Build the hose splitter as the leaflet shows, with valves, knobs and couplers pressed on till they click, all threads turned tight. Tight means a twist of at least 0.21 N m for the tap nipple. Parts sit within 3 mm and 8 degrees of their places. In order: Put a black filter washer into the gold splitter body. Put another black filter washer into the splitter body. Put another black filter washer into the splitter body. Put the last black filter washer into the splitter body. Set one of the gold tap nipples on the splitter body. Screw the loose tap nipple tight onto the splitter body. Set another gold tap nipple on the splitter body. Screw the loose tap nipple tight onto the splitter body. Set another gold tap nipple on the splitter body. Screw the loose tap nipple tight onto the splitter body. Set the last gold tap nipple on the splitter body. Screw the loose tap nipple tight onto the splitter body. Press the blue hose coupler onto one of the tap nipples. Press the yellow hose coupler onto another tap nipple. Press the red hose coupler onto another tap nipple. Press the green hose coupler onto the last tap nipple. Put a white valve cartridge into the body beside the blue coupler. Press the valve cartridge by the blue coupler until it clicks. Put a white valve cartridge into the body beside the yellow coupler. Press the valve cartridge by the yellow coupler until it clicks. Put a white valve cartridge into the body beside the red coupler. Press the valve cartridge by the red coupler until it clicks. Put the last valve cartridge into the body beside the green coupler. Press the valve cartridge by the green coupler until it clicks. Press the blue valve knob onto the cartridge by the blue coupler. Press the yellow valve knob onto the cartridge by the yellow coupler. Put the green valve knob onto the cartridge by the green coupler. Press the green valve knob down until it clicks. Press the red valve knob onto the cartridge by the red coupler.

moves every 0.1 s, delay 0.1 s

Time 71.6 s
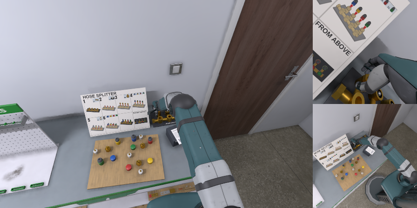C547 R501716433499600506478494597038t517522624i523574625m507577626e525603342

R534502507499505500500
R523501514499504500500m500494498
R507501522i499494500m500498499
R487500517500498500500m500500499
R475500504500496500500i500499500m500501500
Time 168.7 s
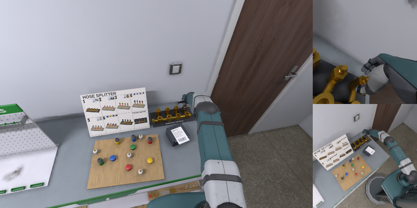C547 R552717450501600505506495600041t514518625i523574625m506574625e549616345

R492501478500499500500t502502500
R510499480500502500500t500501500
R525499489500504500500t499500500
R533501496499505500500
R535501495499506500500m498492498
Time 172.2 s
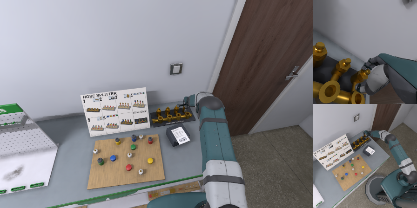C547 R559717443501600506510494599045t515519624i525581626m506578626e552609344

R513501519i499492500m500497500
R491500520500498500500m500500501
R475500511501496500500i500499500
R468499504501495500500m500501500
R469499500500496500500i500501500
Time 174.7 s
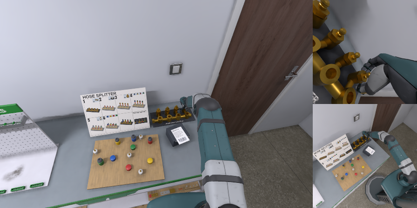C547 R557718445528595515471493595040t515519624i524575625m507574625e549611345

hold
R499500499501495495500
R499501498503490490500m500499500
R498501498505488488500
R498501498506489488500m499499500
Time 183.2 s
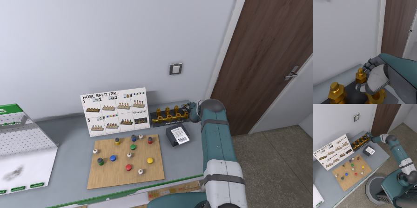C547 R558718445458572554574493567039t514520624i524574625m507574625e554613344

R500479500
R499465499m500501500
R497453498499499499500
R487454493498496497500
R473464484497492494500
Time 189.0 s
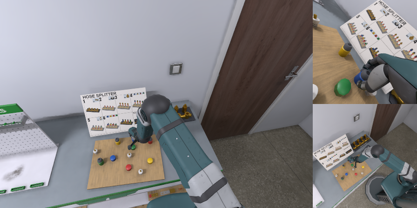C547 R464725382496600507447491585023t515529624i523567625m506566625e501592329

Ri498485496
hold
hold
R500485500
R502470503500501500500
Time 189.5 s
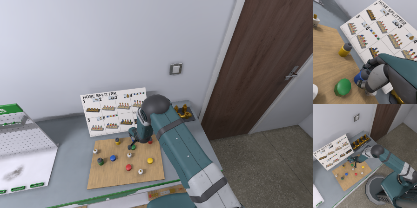C547 R464725382496600507447491585023t515529624i524567625m506566625e501592329

R511463514500503500500t503529488i497484495m499484494
R520464525500506500500
R527469535500508500500
R531473540500509500500
R534476542500509500500
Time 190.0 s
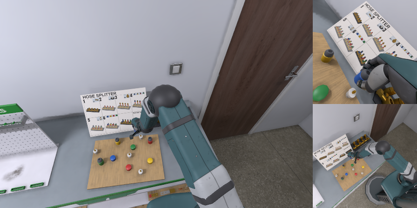C547 R471708391496600508454491588022t515529624i524567625m505566625e508580327

R534476542500509500500
R534477542500508500500
R534476542500508500500t503531487i498483494m500484493
R534476542500507500500
R534477542501507500500
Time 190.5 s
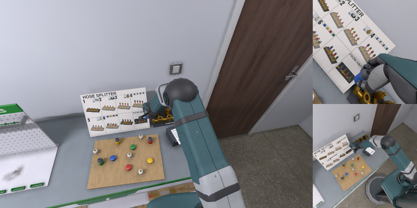C547 R488696412497600508468492594022t515529624i524567625m505566625e520577330

R534482542501507500500
R533491540500507500500t503533486i498482494m500483492
R526510531500505500500t503529488i498484495m500485493
R517527520
R509533509501501500500t503533486i497482494m500483493
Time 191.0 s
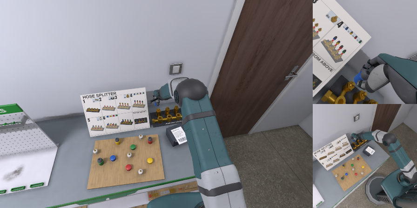C547 R503690432498600508480492598022t515529624i524567625m506565625e527583335

R504529503t504537483i497480493m499481492
R501517500t505539482i497479493m499480491
Ri497479492
R500500500t505538481
R501500500500500500500t504533486i497482494m500484493
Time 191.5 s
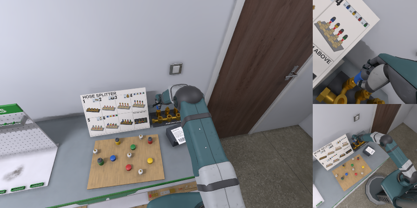C547 R506702435498600509481491598022t515529624i524567625m506565625e528592339

Rt503527489i497486495m500487494
R500500500
hold
hold
hold
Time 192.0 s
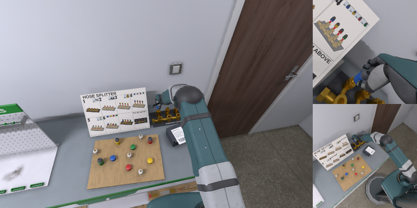C547 R506702435498600509481491598022t515529624i523567625m506565625e528592339

R500503502500502502500
R500507505500504504500
R500510505500504503500
R501511502
R501511500
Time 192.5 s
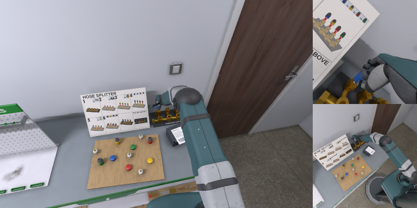C547 R505705436495600509485491598022t515529624i523567625m506565625e528595340

R500510500
R500507500
hold
hold
hold
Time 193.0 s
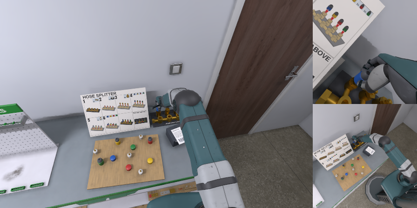C547 R506708436495599509485491598022t515529624i523567625m506565625e528598341

R500507500
R500514500
R500518500
R500518499t503530488i498484495m500486494
R500519499t504534485m499484493
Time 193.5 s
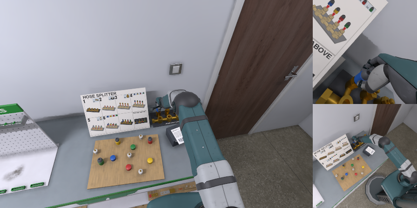C547 R505711438495599510486490598022t515529623i523567624m506565624e528601343

Rt505537483i498482494m499482492
Rt505539482i498481494m499481492
hold
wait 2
R499511500
R499505500
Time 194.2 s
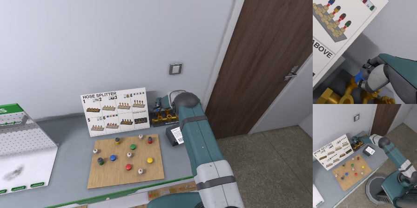C547 R505711438495599510486489598021t515530623i525567624m505564624e528602343

R499501500
R499497500
R499496500
hold
hold
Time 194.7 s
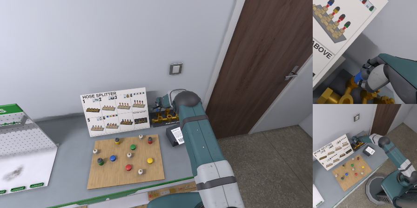C547 R506711436495600508486491599021t515530623i525568625m505565625e528600341

R499499500t502520493i498489497m500490496
R499501500t500499500i500499500m500499500
R499502500t500498500i500502500m500502500
Rt500497500i500504500m500504500
Rt500493500i500507500m500507500
Rt500492500i499507500m501507500
Rt500494501i499501501m501504500
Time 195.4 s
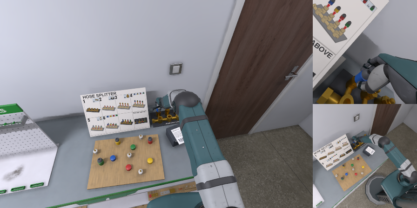C547 R506711436495600509485491599030t515526624i525572625m505570625e528600342

Rt500498501i499498500m501501500
R500492500t500498500i499499500m500501500
R500478500t500499500
R500462500m500501500
R500451500
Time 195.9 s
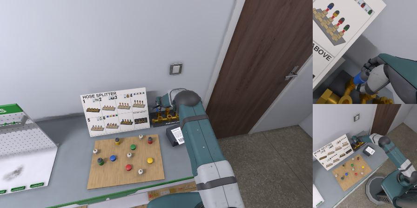C547 R506708436495599509485490598040t515519624i524574625m506574625e528597341

R499445499
R496443496500499500500
R486453488500497500500
R473470476499495500500
R463489467499492499500
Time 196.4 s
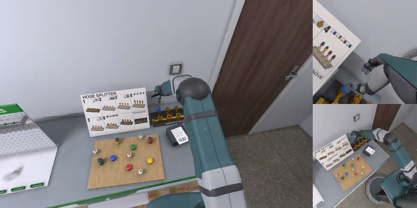C547 R503681434495599510484490598041t515519624i523574625m506575625e528578333

R459504464499491499500
R458513464500491499500
R457516464500491499500
R457516463500490499500
R457516462499490499500
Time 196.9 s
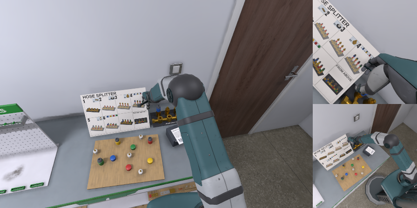C547 R483682416495600508469490595041t515519624i523574625m506575625e520571326

R457516462499490500500
R457516462500490500500
R457516462500490500500
R457516462500490500500
R457515462500489499500
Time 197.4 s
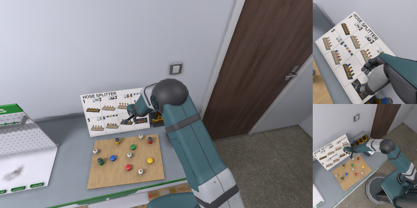C547 R462690397495600508452491587041t515519624i523574625m506575625e509572322

R457515462500489499500
R459521465500490500500
R464531469500491500500
R474536478500494500500
R486534487500497500500
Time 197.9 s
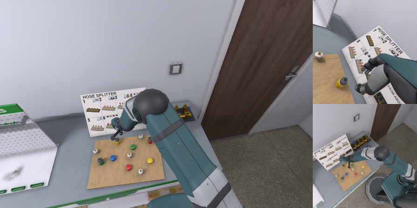C547 R441701380495600507437491577041t515519624i523574625m506575625e496578318

R495525494
R499512498
hold
hold
hold
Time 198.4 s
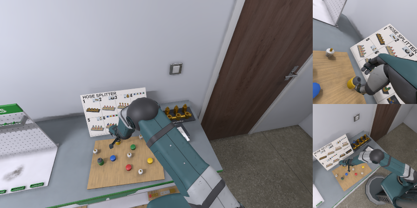C547 R438712376494600506435492575041t515519624i523574625m506575625e492586319

R500499500500500500500
hold
R500500500
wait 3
R501508500
R502516499
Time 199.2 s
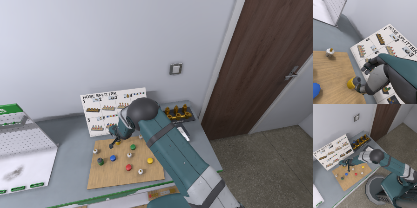C547 R437712376494600506435491575041t515519624i523574625m506575625e492586319

R502523499
R502526500
R502522500
R501516500
R500508500
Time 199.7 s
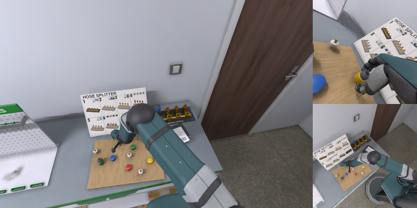C547 R438723376495600506435492575041t515519624i523574625m506575625e490595322

hold
hold
hold
Rt500505500i500495500m500495500
hold
Rt500505500i500495500m500495500
